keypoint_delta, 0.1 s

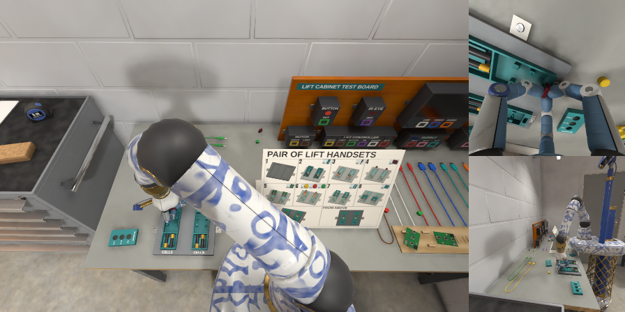R -214 771 310, 6 100 2, 8 -2 100, 6, tips 0 -14 132, 8 5 132, -8 5 132. Base. Camera 793, 0 82 58, 100 0 0

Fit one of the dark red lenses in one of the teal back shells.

R500502500500501506499501494t500506496i501495499m502496498 B500500500
